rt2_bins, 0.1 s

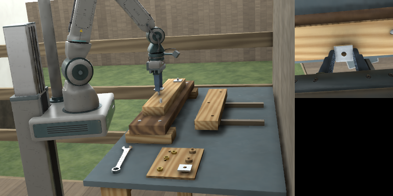R 385 83 148, -1 0 -100, -23 -97 0, 39. Base. Camera 403 -1550 553, -4 96 -27, 100 2 -8

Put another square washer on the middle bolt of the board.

0 128 128 126 128 128 128 255 128 128 128
